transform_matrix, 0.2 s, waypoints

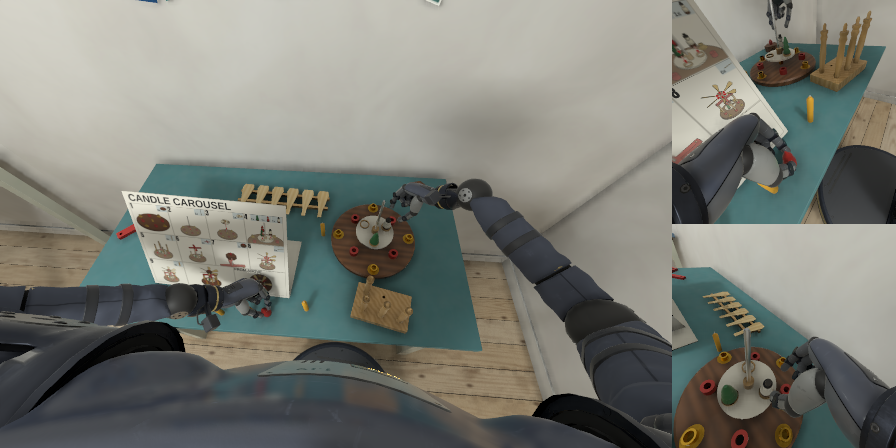R 564 -104 144, -17 37 -91, 86 51 5, 21, tips 15 22 124, 15 72 125, 6 43 74, -10 40 66, -22 39 60. L 251 232 43, -21 -37 -91, -87 49 0, 4, tips 15 -31 124, 17 -57 126, 6 -44 70, -10 -40 62, -21 -39 56. Base. Camera 118 11 753, 52 8 -85, 15 -99 0
right matrix: -0.482 0.859 -0.172 0.564 0.776 0.509 0.373 -0.104 0.408 0.046 -0.912 0.144; gripper: 0.021; thumb: 0.015 0.022 0.124; index: 0.015 0.072 0.125; middle: 0.006 0.043 0.074; ring: -0.010 0.040 0.066; little: -0.022 0.039 0.060
left matrix: -0.450 -0.869 -0.206 0.251 -0.787 0.495 -0.368 0.232 0.422 -0.003 -0.907 0.043; gripper: 0.004; thumb: 0.015 -0.031 0.124; index: 0.017 -0.057 0.126; middle: 0.006 -0.044 0.070; ring: -0.010 -0.040 0.062; little: -0.021 -0.039 0.056
base: 0.000 0.000 0.000

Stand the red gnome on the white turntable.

right matrix: -0.482 0.859 -0.172 0.564 0.776 0.509 0.373 -0.104 0.408 0.046 -0.912 0.143; middle: 0.006 0.044 0.074; ring: -0.010 0.041 0.066; little: -0.021 0.039 0.060
left matrix: -0.449 -0.869 -0.207 0.251 -0.787 0.495 -0.368 0.232 0.422 -0.002 -0.907 0.054; gripper: 0.000; thumb: 0.016 -0.035 0.124; index: 0.016 -0.052 0.124
